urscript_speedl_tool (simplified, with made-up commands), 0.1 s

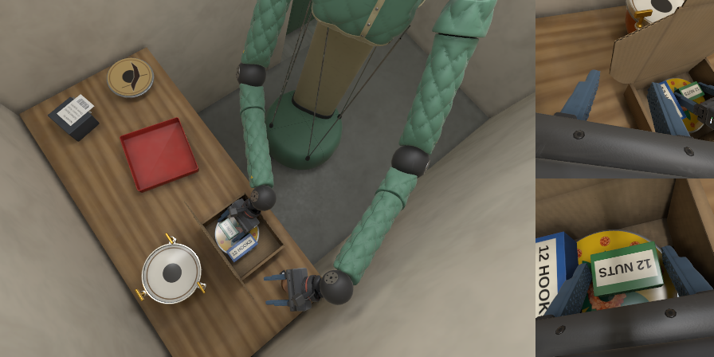R -43 1167 133, -57 69 -44, -60 0 80, 82. L 93 973 -69, -81 59 -7, -9 0 100, 56. Base. Camera 2002, 9 96 27, 100 -9 0

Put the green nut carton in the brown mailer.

right: speedl(in_tool([0.000, 0.000, 0.000, 0.00, 0.00, 0.00]), a=5)
right: rq_move(65)
left: speedl(in_tool([0.000, 0.000, 0.000, 0.00, 0.00, 0.00]), a=5)
left: rq_move(125)
set_base([0.000, 0.000, 0.00])
